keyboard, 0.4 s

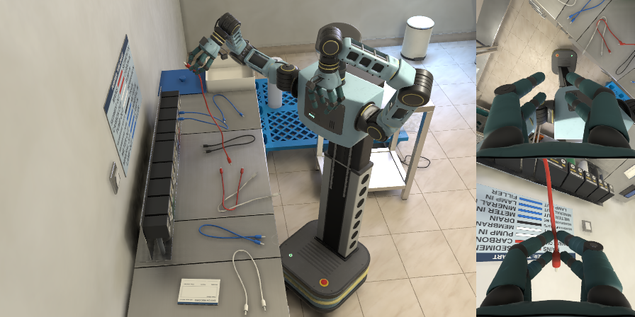R -225 886 1539, -68 64 -36, 46 -1 -89, 1, tips 18 -9 131, 19 8 132, -19 14 130, -19 -12 130. L 232 826 1163, 0 100 1, -66 0 75, 30, tips 19 23 131, 19 -23 131, -19 -23 132, -19 23 131. Base. Camera 2325, -4 67 75, 100 6 0

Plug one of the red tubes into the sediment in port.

R> a1 s1 x1 L> a1 s1 x1
